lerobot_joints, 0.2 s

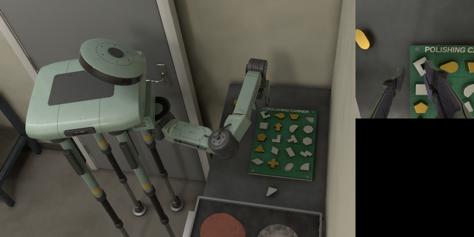R joints 45 105 -76 108 -72 98 -9, 667 92 78, 1 0 -100, 97 -25 1, 37. Torso joints 600. Base. Camera 557 -1157 1578, -14 63 -76, 98 -2 -19
{"j1.pos": 44.9, "j2.pos": 104.7, "j3.pos": -75.5, "j4.pos": 108.4, "j5.pos": -71.7, "j6.pos": 98.4, "j7.pos": -8.6, "grip.pos": 31, "t1.pos": 600.2, "forward.pos": 0.0, "left.pos": 0.0, "turn_left.pos": 0.0}

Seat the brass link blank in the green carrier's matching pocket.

{"j1.pos": 42.3, "j2.pos": 104.6, "j3.pos": -74.3, "j4.pos": 113.7, "j5.pos": -70.2, "j6.pos": 98.1, "j7.pos": -9.9, "grip.pos": 31, "t1.pos": 600.1, "forward.pos": -0.1, "left.pos": -0.1, "turn_left.pos": 0.0}
